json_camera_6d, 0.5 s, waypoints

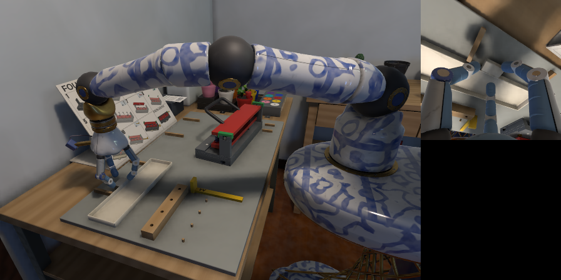R -252 102 719, 6 88 47, 35 -46 81, 40, tips 0 -28 147, 24 14 147, -24 14 146. Base. Camera 453, -3 -89 -45
{"arm": {"position": [-0.252, 0.102, 0.719], "rotation": [-0.933, -0.116, 0.341, 0.354, -0.460, 0.814], "gripper": 0.040, "thumb": [0.000, -0.028, 0.147], "index": [0.024, 0.014, 0.147], "middle": [-0.024, 0.014, 0.146]}, "base": [0.000, 0.000, 0.000]}

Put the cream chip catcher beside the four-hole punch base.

{"arm": {"position": [-0.252, 0.116, 0.726], "rotation": [-0.934, -0.117, 0.339, 0.353, -0.460, 0.814], "gripper": 0.040, "thumb": [0.000, -0.028, 0.147], "index": [0.024, 0.014, 0.147], "middle": [-0.024, 0.014, 0.146]}, "base": [0.000, 0.000, 0.000]}
